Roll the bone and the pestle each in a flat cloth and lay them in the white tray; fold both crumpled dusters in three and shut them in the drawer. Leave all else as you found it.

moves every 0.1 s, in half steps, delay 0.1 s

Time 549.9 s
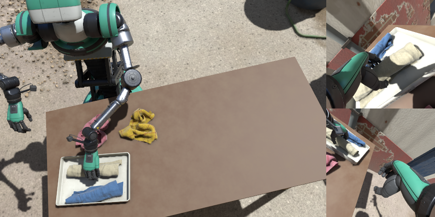C565 R313790368500599486505486401040t515519624i521574625m504574625r487574622l472577609e243751451 L386829320498599486508514599056t515489624i521417625m504418625r487417621l474419611e438781421

Ll499496498
Ll499496498
Ll499496498
L500498500l499496498
L500494500l499497498
L500488500l499497498
L500482502l499497498
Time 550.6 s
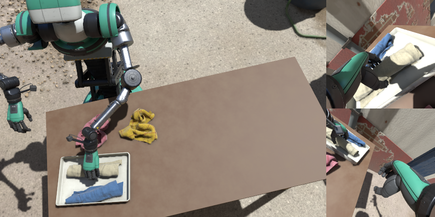C565 R313790368500599486505486401040t515519624i521574625m504574625r487574622l472577609e243751451 L386828320498599486508514599056t515489624i521417625m504418625r487417621l473419611e438781421

L500474502l499496498
L500468502l499496498
L500466502l499496498
L502466504l499496498
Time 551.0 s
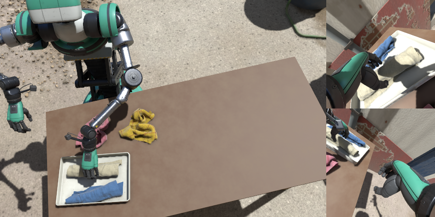C565 R313790368500599486505486401040t515519624i521574625m504574625r487574622l472577609e243750451 L386823320498599486508514599056t515489624i521417625m504418625r487417621l473419611e439780421

L508462508l499497498
L517458517l499497498
L529454525l499497498
L541452534l499496498
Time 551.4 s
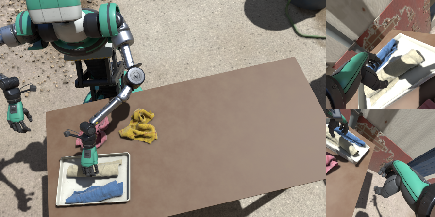C565 R313790368500599486505486401040t515519624i521574625m504574625r487574622l472577609e243751451 L388815323498599486508514599056t515489624i521417625m504418625r487417621l473419611e442778421

L548450540l499496498
L552450544l499496498e565482525
L552448546l499497498
L554450546l499497498
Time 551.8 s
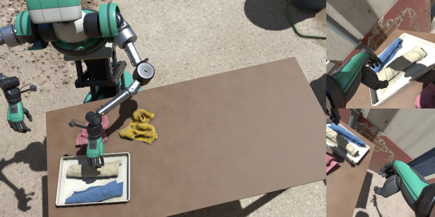C565 R313790368500599486505486401040t515519624i521574625m504574625r487574622l472577609e243751451 L398805331498599485508515599056t515489624i521417625m504418625r487417621l473419611e454776425

L554454546502500500500l499497498
L558464549504500498500l499496498
L560472553506498498500l499496498
L564480555506498500500l499496498
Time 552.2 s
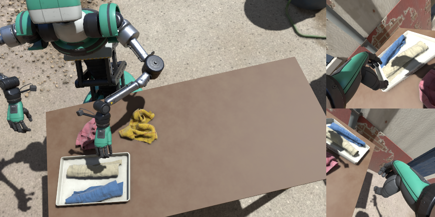C565 R313790368500599486505486401040t515519624i521574625m504574625r487574622l472577609e243751451 L409797341499599486508514599056t515489624i521417625m504418625r487417621l473419611e466773432

L564484557508498500500l499496498
L566486557508498500500l499497498
L564486555508496498500l499497498
L564486555508496498500l499497498
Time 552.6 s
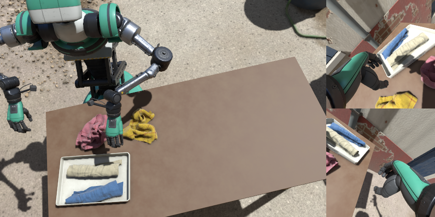C565 R313790368500599486505486401040t515519624i521574625m504574625r487574622l472577609e243751451 L422794352499600491506509599056t515489624i521417625m504418625r487417621l473419611e476770442

L564484555506498500500l499496498e543470560
L566486557506498500500l499496498
L566486557506496500500l499496498
L564486557508496500500l499496498
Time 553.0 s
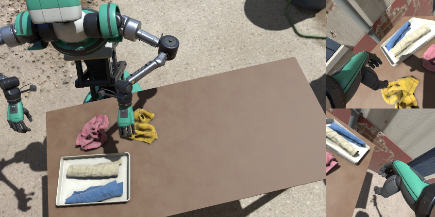C565 R313790368501599486505486401040t515519624i521574625m504574625r487574622l472577609e243751451 L435791363500600494504506600056t515489624i521417625m504418625r487417621l473419611e485765455

L560486553508498498500l499497498
L554486546506498498500l499497498
L542490536504498500500l499497498
L529492525504498500500l499496498
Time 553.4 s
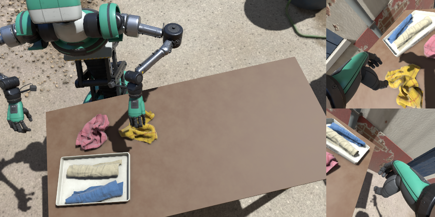C565 R313790368500599486505486401040t515519624i521574625m504574625r487574622l472577609e243751451 L446788374501600498502502600056t515489624i521417625m504418625r487417621l473419611e491759468

L515496515l499496498
Ll499496498
Ll499497498
Ll499497498
Ll499497498
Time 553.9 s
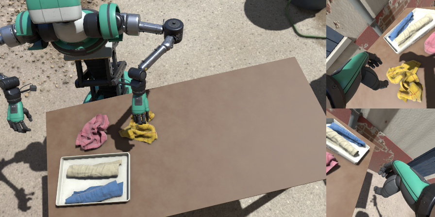C565 R313790368500599486505486401040t515519624i521574625m504574625r487574622l472577609e243751451 L449788376500600500502500600056t515489624i521417625m504418625r487417621l473419611e492756473

Rt500503500i500498500m500497500r500497500l500497500 Ll499496498
R508500500500498500500i500499500m500499500l500496500 Ll499496498
R520504501500494500500t500508499i499496500m500498500r500497500 Ll499496498
R540508502502486500500t500499500i499500500m501500500 Ll499496498
R558510502502480500500t500505500i500497500m500498500 Ll499497498
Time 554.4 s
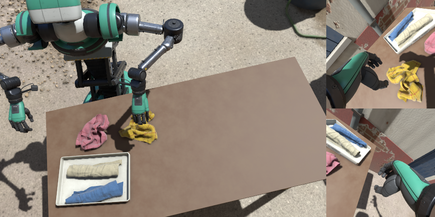C565 R315791368501599486508486401033t515524624i521572625m504572625r487571622l472573609e243751450 L449788376501600500501500600056t515489624i521417625m504418625r487417621l473419611e492756473

R576512503502474502500t500499500i500499500 Ll499497498
R588516506504470502500t500504500i500497500m500499500 Ll500497498
R592518506504468500500t500498500i500500501m500499500e534498447 Ll499496498
R592518504504468500500i501500500 Ll499496498
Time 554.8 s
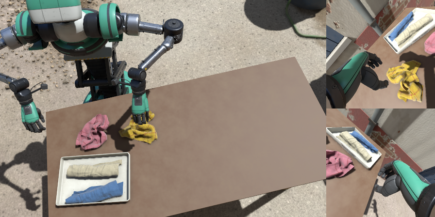C565 R331794369502599489526489404030t515525624i521570625m504571625r487571622l472573609e248751442 L449788376501600500501500600056t515489624i521417625m504418625r487417621l473419611e492756473

R592516504502468500500i500501500 Ll499496498
R592516506502470500500 Ll499497498
R592516506502470500500 Ll499497498
R592516504504468500500 Ll499497498
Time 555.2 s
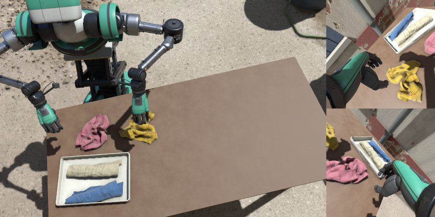C565 R350797370504600492546491412032t515523624i521570625m504570625r487571622l472573609e257752431 L449788376501600500501500600056t515489624i521417625m504418625r487417621l473419611e492756473

R592520504504468502500e558502450 Ll499496498
R592522504502470502500e564502453 Ll499496498
R590526504502472502500e564506457 Ll499496498
R588530502502472500500e564512463 Ll499496498
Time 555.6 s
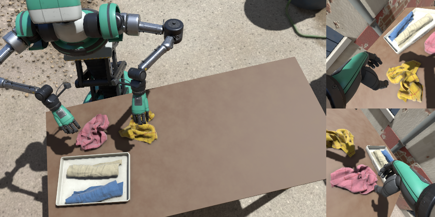C565 R368801371503600495564494424032t515523624i521570625m504570625r487571622l472573609e268753421 L449788376501600500501500600056t515489624i521417625m504418625r487417621l473419611e492756473

R586534502502472500500 Ll499496498
R588532502500472500500 Ll499497498
R588534502500474502500 Ll499497498
R588534502502474502500 Ll499497498
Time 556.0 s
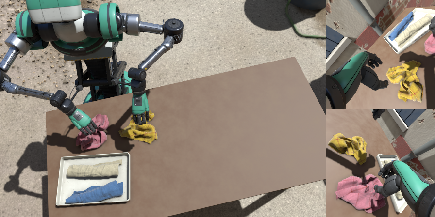C565 R386808371503600497578496438032t515523624i521570625m504570625r487571622l472573609e282756413 L449788376501600500501500600056t515489624i521417625m504418625r487417621l473419611e492756473

R588534502502472502500 Ll499496498
R588534502502472502500e585516486 Ll499496498
R588534502500474502500e589516490 Ll499496498
R586534502500474502500e588520496 Ll499497498
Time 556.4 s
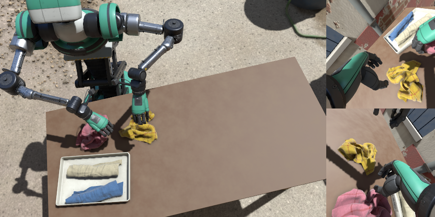C565 R404815371501600499589499454032t515523624i521570625m504570625r487571622l472573609e299760409 L449788376501600500501500600056t515489624i521417625m504418625r487417621l473418611e492756473

R578532501500476502500e584524502 Ll499497498
R566524499500480500500e574520507 Ll499497498
R546516500500486500500 Ll499496498
R528510501500490500500 Ll499496498
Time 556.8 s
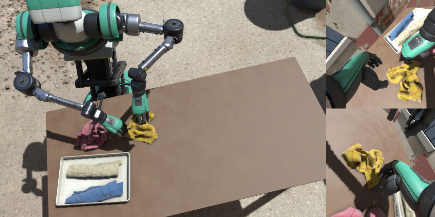C565 R419822372500600500595500468032t515523624i521570625m504570625r487571622l472573609e317764409 L449788376500600500501500600056t515489624i521417625m504418625r487417621l473419611e492756473

Ll499496498
R504502500 Ll499497498
Ll499497498
Ll499497498
Ll499496498
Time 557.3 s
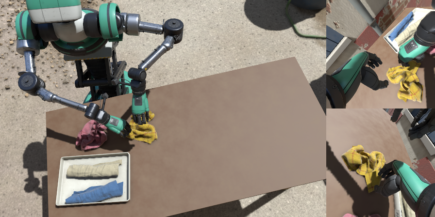C565 R422823372500600500596500471032t515523624i521570625m504570625r487571622l472573609e322765410 L449788376500600500501500600056t515489624i521417625m504418625r487417621l473419611e492756473

Ll499496498
R498502500 Ll499496498
R498508500 Ll499496498
R498514500 Ll499497498
R498518500 Ll500497498
R496524500 Ll500497498
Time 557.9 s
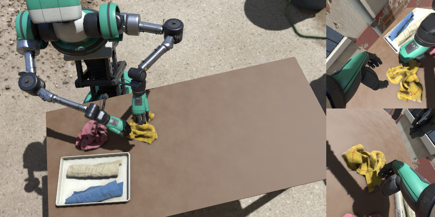C565 R421824372500600500596500471032t515523624i521570625m504570625r487571622l472573609e321766410 L449788376500600500501500600056t515489624i521417625m504418625r487417621l473418611e492756473

R496528500 Ll499496498
R494530498 Ll499496498
R496526498 Ll499496498
R496522500 Ll499497498
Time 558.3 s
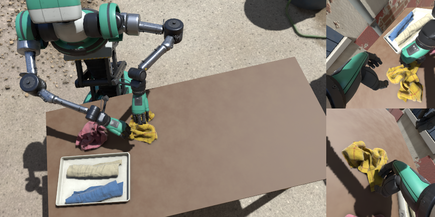C565 R421829371500600500596500471032t515523624i521570625m504570625r487571622l472573609e321769411 L449788376500600500501500600056t515489624i521417625m504418625r487417621l473419611e492756473

R498516502 Ll499497498
R498510500 Ll499497498
R500506500 Ll499496498
R500502500 Ll499496498
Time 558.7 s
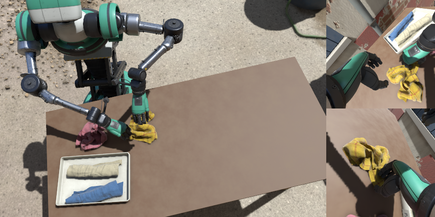C565 R420833371500600500596500471032t515523624i521570625m504570625r487571622l472573609e321771411 L449788376500600500501500600056t515489624i521417625m504418625r487417621l474419611e492756473

Ll499496498
Ll499496498
Ll499496498
Ll499497498
R500502500 Ll499497498
R500504500 Ll499497498
R500506500 Ll499496498
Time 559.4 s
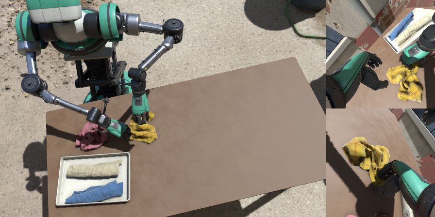C565 R420834371500600500596500471032t515523624i521570625m504570625r487571622l472573609e322771411 L449788376500600500501500600056t515489624i521417625m504418625r487417621l473419611e492756473

R500506500 Ll499496498
R500506500 Ll499496498
Ll499497498
Ll499497498
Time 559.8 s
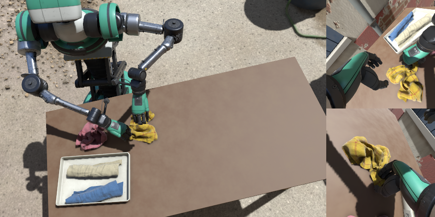C565 R420835371500600500596500471032t515523624i521570625m504570625r487571622l472573609e322771412 L449788377500600500501500600056t515489624i521417625m504418625r487417621l473419611e492756473

R498504502 Ll499497498
Ri501500500 Ll499496498
Ll499496498
R500504500m500501501 Ll499496498
Ll499497498
Ll499497498
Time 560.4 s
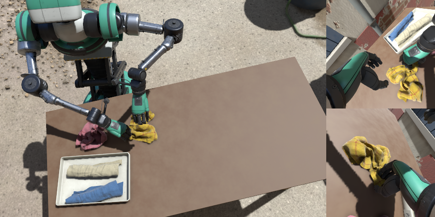C565 R420835371500600500596500471032t515523624i521570625m504570625r487571622l472573609e322772412 L449788376500600500501500600056t515489624i521417625m504418625r487417621l473419611e492756473

Ll499497498
Ri500501500 Ll499496498
Rt500504500i500496500m500495500r500495500l500495500 Ll499496498
R502506500 Ll499496498
Rt500504500m500494499r500495500l500495500 Ll499496498
R502504500t500503500i500496500m500494499r500495500l500495500 Ll499497498
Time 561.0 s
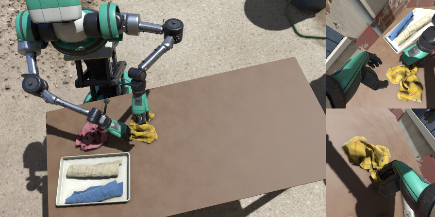C565 R421835371500600500596499471025t515526624i521567625m504566626r487567622l472569609e322772412 L449788377500600500501500600056t515489624i521417625m504418625r487417621l473419611e492756473

R502506500t500503500i500496500m500495500r500495500l500495500 Ll499497498
R504506500t500503500i500496500m500496500r500495500l500495500 Ll499497498
Rt500504500i500496500m500495500r500495500l500495500 Ll499496498
R502504500t499504500i500496500m500495500r500495500l500495500 Ll499496498
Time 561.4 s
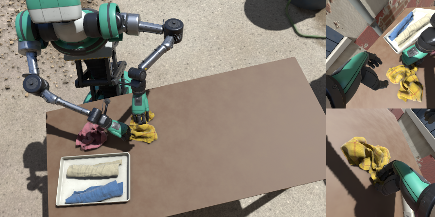C565 R421835371501600500596499471018t516529624i521563625m504560625r487560622l472563609e323772412 L449788377500600500501500600056t515489624i521417625m504418625r487417621l473419611e492756473

R502506500t499504500i500496500m500495500r500495500l500495500 Ll499496498
R502506500t499505500i500495500m500495500r500495500l500495500 Ll499496498
R502506500t500505500i500495500m500495500r500495500l500495500 Ll499497498
R502506500t500505500i500495500m500494500r500495500l500495500 Ll499497498
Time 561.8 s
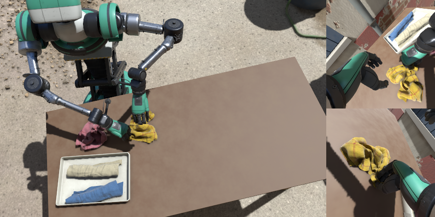C565 R422835371500600500596499471008t515534625i521559625m504555626r487554622l472556609e324772412 L449788377500600500501500600056t515489624i521417625m504418625r487417621l473418611e492756473

Rt500506500i500495500m500494500r500495500l500494500 Ll499497498
Rt500506500i500495500m500494499r500495500 Ll499496498
R498506500t500507499i500494500l501497500 Ll499496498
R498506500t500504499i500494499 Ll499496498
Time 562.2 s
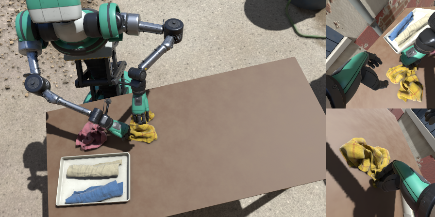C565 R423835371500600500596499471001t515536626i521555626m503550626r487548622l472550609e325772412 L449788377500600500501500600056t515489624i521417625m504418625r487417621l473419611e492756473

Rt501516495i499492497m501494497 Ll499497498
Rt502527490i499487495m501491496 Ll499497498
Rt503536484i498483492m502489495 Ll499497498
Rm502489494 Ll499496498
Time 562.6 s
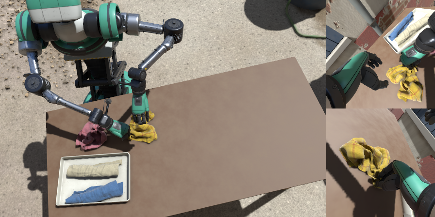C565 R423835370500600500596500471000t516537626i522553626m503550627r487547622l473549609e325772412 L449788377500600500501500600056t515489624i521417625m504418625r487417621l473419611e492756473

Ll499496498
Ll499496498
Rt501534484 Ll499496498
R500504502 Ll499497498
R500500502 Ll499497498
R500494502 Ll500497498
R500486502 Ll499496498
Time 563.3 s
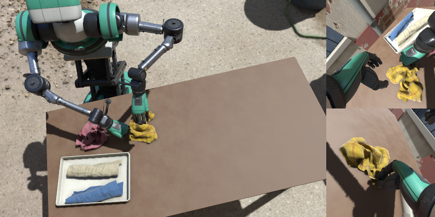C565 R422834370500600500596500471000t518538626i525553626m509550627r487547622l473549609e325772412 L449788376500600500501500600056t515489624i521417625m504418625r487417621l473419611e492756473

R500476502 Ll499496498
R500468500 Ll499496498
R500464500 Ll499497498
R500466500 Ll499497498
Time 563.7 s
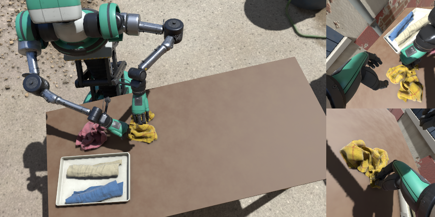C565 R423830371500600500596500471000t517539625i525552626m509550627r487547622l473549609e324770412 L449788376500600500501500600056t515489624i521417625m504418625r487417621l473419611e492756473

R500470500 Ll499497498
R500476500 Ll499496498
R500482500 Ll499496498
R500488500 Ll499496498
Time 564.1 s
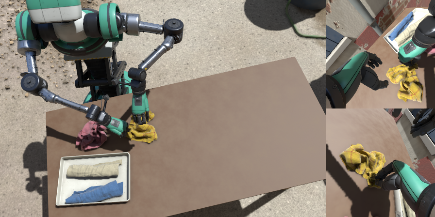C565 R422824370500600500596500471000t517539625i525552626m509550627r487547622l473549609e323767411 L449788376500600500501500600056t515489624i521417625m504418625r487417621l473419611e492756473

Ll499496498
Ll499497498
Ll499497498
Ll499497498
Ll499496498
Ll499496498
R496500500 Ll499496498 B500501500
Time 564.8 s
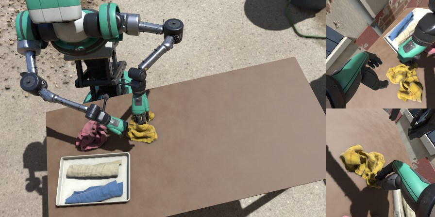C565 R423823370500600500596500471000t517539625i525552626m509550627r487547622l473549609e323767411 L449788376500600500501500600056t515489624i521417625m504418625r487417621l473419611e492756473

R494500500 Ll499496498 B500502501
R492498498 Ll499497498 B499503501
R490498498 Ll499497498 B499504501
R486498495500502500500 Ll499497498 B498506501
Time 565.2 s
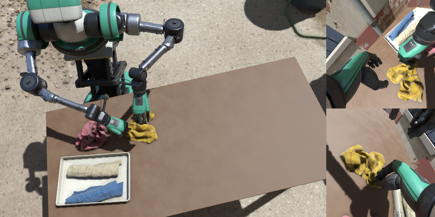C565 R422823370500600500596500471000t517539625i525552626m509550627r487547622l473549609e323767411 L450788377500600500501500600056t515489624i521417625m504418625r487417621l473419611e493756473

R482500495 Ll499496498 B498507502
R482500493 Ll499496498 B498508502
R480500493 Ll499496498 B498508502
R476500493 Ll499497498 B498509503
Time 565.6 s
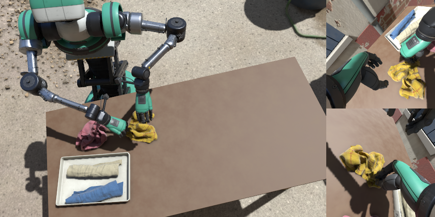C565 R422823370500600500596500471000t517539625i525552626m509550627r487547622l473549609e323767411 L454788378500600500501500600056t515489624i521417625m504418625r487417621l473419611e496756474

R472500493500502500500e476494495 Ll499497498 B497510503
R470498490 Ll499497498 B497512503
R468498490 Ll499496498 B497513503
R469500490 Ll499496498 B497513504
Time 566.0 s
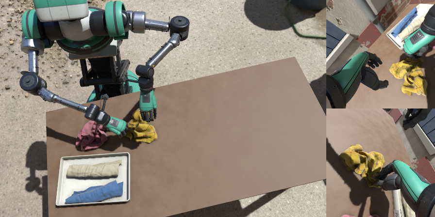C565 R422823370500600500596500471000t517539625i525552626m509550627r487547622l473549609e323766411 L459788380501600500500500600056t515489624i521417625m504418625r487417621l473419611e500756477

R467500490502502500500 Ll499496498 B496514504
R463500488 Ll499496498 B496515504
R461498489500502500500 Ll499497498 B496515504
R463500487 Ll500497498 B496516504
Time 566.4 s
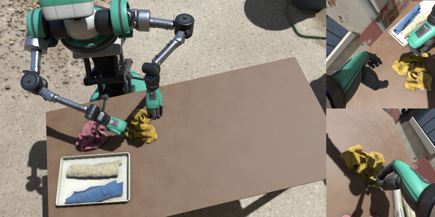C565 R422823370500600500596500471000t517539625i525552626m509550627r487547622l473549609e323767412 L466788383500600500499500600056t515489624i521417625m504418625r487417621l473418611e506756480

R459500485500502502500 Ll500497498 B496516505
R457500487 Ll499496498 B496517505
R459498487500502500500e466494501 Ll499496498 B496517505
R457500486 Ll499496498 B495518504
